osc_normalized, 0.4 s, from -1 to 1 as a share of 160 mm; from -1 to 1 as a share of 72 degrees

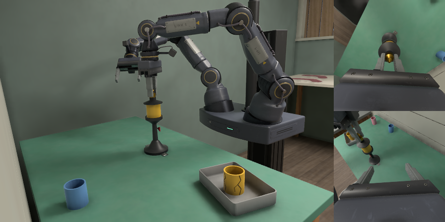R 555 -206 272, 43 63 -65, 82 -57 0, 92. L 552 30 233, 0 0 -100, 78 63 0, 24. Base. Camera 940 815 375, -48 -84 -24, -86 51 -5

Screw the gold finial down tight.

[0.000, 0.000, 0.000, 0.000, 0.000, 0.000, -0.67, 0.000, 0.001, -0.002, 0.000, 0.000, -0.289, 0.74, 0.000, 0.000, 0.000]
